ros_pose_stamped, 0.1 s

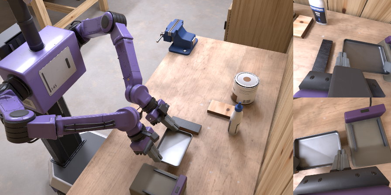R 695 -162 68, 51 0 -86, 0 -100 0, 2. L 699 -5 69, 77 0 -64, 0 -100 0, 2. Camera 965 -623 949, -37 59 -72, 89 45 -8
right_pose: {position: {x: 0.6948, y: -0.1622, z: 0.0681}, orientation: {x: 0.965, y: -0.001, z: 0.264, w: 0.001}}
right_gripper: {position: 0.0023}
left_pose: {position: {x: 0.6985, y: -0.0051, z: 0.0686}, orientation: {x: -0.905, y: 0.000, z: -0.426, w: 0.001}}
left_gripper: {position: 0.0023}

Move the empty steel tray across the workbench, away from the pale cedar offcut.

right_pose: {position: {x: 0.6309, y: -0.1645, z: 0.0669}, orientation: {x: 0.966, y: -0.003, z: 0.259, w: 0.001}}
right_gripper: {position: 0.0000}
left_pose: {position: {x: 0.6346, y: -0.0075, z: 0.0665}, orientation: {x: -0.907, y: 0.003, z: -0.422, w: 0.001}}
left_gripper: {position: 0.0000}
